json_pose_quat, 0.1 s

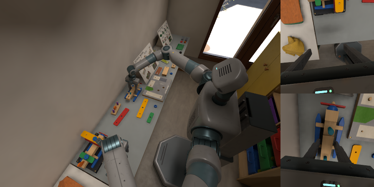R 669 -294 60, 0 0 -100, -100 6 0, 57. L 430 393 298, 0 0 -100, 0 -100 0, 128. Base. Camera 273 511 1052, 24 -60 -76, -93 -36 0
{"right": {"position": [0.669, -0.294, 0.060], "rotation": [0.001, 0.687, -0.727, 0.000], "gripper": 0.057}, "left": {"position": [0.430, 0.393, 0.298], "rotation": [0.001, 1.000, 0.000, -0.001], "gripper": 0.128}, "base": [0.000, 0.000, 0.000]}

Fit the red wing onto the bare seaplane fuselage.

{"right": {"position": [0.669, -0.293, 0.060], "rotation": [0.001, 0.686, -0.727, 0.000]}, "left": {"rotation": [0.000, 1.000, 0.000, 0.000]}}
